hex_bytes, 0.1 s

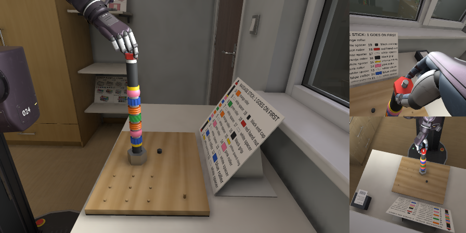R -123 83 606, 28 91 31, 74 0 -68, 16, tips 12 19 104, 12 58 105, 6 36 55, -8 34 50, -18 33 45. Base. Camera 472, 1 41 91, 100 -2 0

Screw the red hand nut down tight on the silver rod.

7FD7FB7FD80D8027EFF9C7F27B380D7F484E80D8008018168008008007FC803810800800800
